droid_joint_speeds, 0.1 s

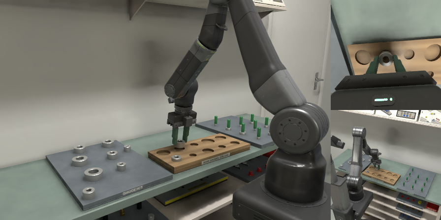R joints -8 38 103 -4 31 17, 515 -8 61, 14 -1 -99, -9 -100 0, 41. Torso joints 501. Base. Camera -213 694 420, 74 -64 -23, -65 -76 0

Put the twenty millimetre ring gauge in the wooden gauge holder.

[-0.01, 0.04, 0.01, -0.01, -0.04, 0.02, 0.74, 0.000, 0.000, 0.000, 0.00]
